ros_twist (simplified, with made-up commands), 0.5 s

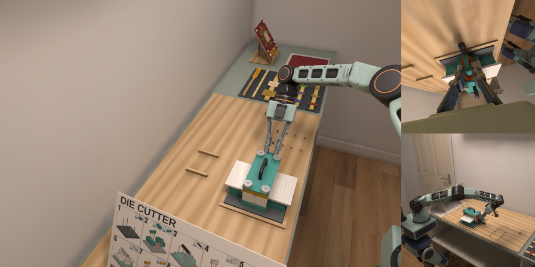R 452 -319 924, -2 62 -79, -100 -1 1, 19. Base. Camera 343 438 1657, 35 -67 -65, -90 -43 -4

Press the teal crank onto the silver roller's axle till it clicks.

twist: {linear: {x: 0.000, y: -0.006, z: -0.002}, angular: {x: 0.00, y: 0.00, z: 0.00}}
gripper: {position: 0.034}
cmd_vel: {linear: {x: 0.000, y: 0.000}, angular: {z: 0.000}}
